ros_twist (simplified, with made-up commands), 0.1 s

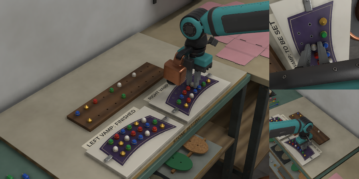R 482 168 848, 0 0 -100, -94 -33 0, 18. Camera -405 901 1648, 70 -40 -59, -51 -86 -3

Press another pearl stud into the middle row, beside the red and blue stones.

twist: {linear: {x: 0.003, y: -0.002, z: 0.060}, angular: {x: 0.00, y: 0.00, z: 0.00}}
gripper: {position: 0.018}
